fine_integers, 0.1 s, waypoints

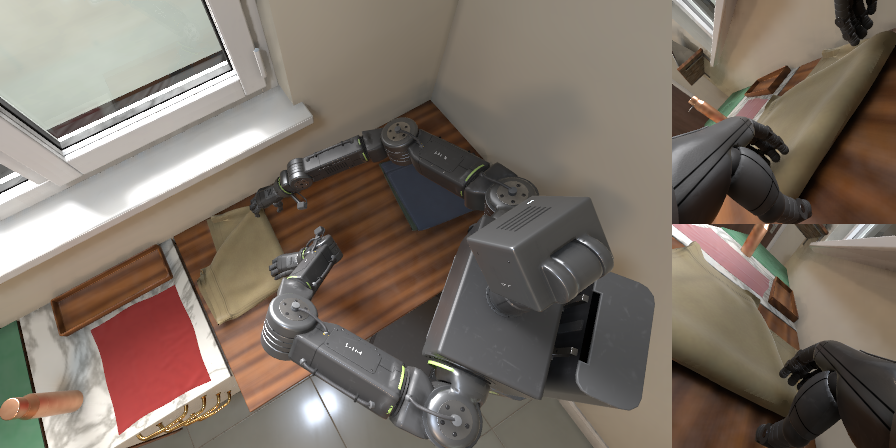R 673 -98 53, 15 12 -98, 76 62 19, 54, tips 13 6 104, 18 72 105, 3 72 105, -10 73 102, -23 75 92. L 539 34 34, 17 10 -98, -85 -48 -19, 52, tips 12 -7 104, 18 -72 105, 3 -72 105, -11 -72 102, -23 -74 92. Base. Camera 241 202 1068, 20 -32 -93, -91 -42 -5
67339,-9764,5346,13056,27544,2705,5364,1263,618,10435,1783,7249,10519,303,7236,10510,-1033,7262,10241,-2349,7469,9174,53932,3417,3420,-25631,14951,-1436,5198,1233,-707,10445,1778,-7176,10500,300,-7155,10486,-1100,-7215,10184,-2302,-7390,9192,0,0,0

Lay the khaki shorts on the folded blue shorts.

68320,-9041,2661,13292,27326,2798,5379,1249,560,10436,1789,7310,10520,301,7213,10508,-1040,7322,10241,-2357,7485,9171,53968,3406,2129,-25608,14995,-1467,5238,1243,-826,10441,1771,-7119,10500,304,-7114,10491,-1097,-7235,10185,-2287,-7336,9193,-5,-46,8
